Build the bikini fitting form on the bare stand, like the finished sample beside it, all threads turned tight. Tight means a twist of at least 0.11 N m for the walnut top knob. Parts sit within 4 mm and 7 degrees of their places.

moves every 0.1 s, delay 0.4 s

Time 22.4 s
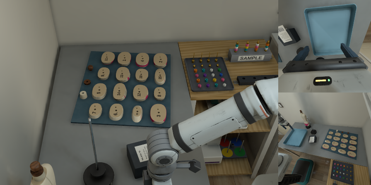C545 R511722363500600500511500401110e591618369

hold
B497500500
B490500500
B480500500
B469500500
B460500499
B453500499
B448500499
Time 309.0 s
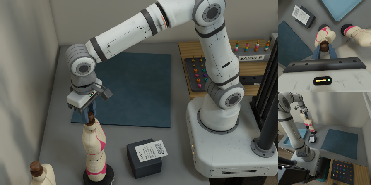C545 R457702420499600500445500416026e541620452

hold
R500500500
hold
hold
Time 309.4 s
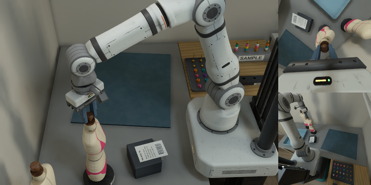C545 R457702420499600500432499427026e541620452

hold
R500500500500500500519
hold
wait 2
R500499500
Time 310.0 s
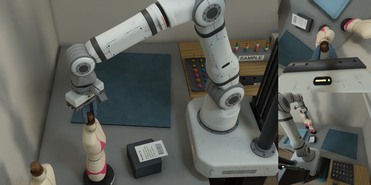C545 R457702420500600500431500427026e541620452

R501492500
R503483501
R513478505
R525479510
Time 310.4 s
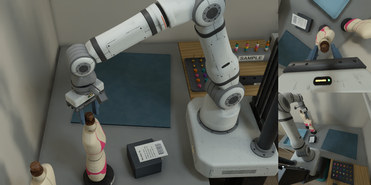C545 R457702420499600500431500427045e541620452

R541483515
R551488519
R552492519
R544494517
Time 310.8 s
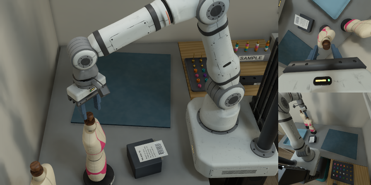C545 R460695421499600500431500427045e544619453

R532496512
R521498508
R511499504
R504500502
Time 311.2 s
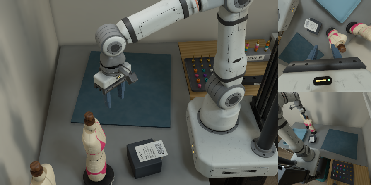C545 R480691429499600500431499427045e563614460

hold
hold
hold
hold
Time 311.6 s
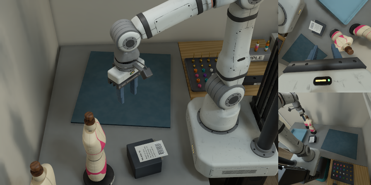C545 R488690432499600500431499427045e573614464

hold
hold
hold
hold
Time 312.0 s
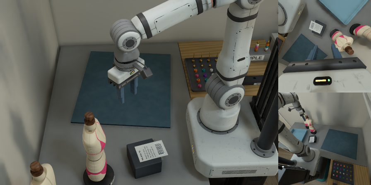C545 R488690432499600500431500427045e573614464

hold
hold
hold
hold
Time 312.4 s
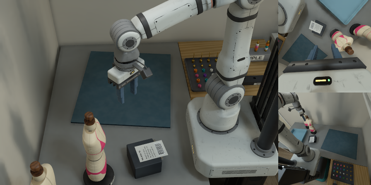C545 R487690432499600500431500427045e573614464

done
